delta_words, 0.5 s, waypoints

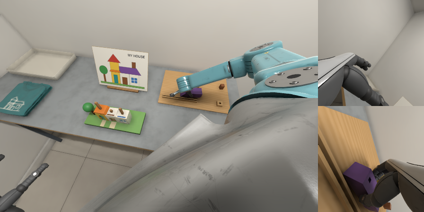R 203 604 483, 47 88 -3, 6 0 100, 44, tips 16 17 124, 21 76 125, 4 77 125. L -381 365 42, 15 1 99, 96 25 -15, 96, tips 15 12 123, 21 -106 124, 4 -106 125. Base. Head -38 58. Camera 642, 0 85 53, 100 0 0

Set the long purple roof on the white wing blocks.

R left 101 up 93 near 16 ccw 33 close 15t502524495i500484497m500492498 L right 0 B500500500
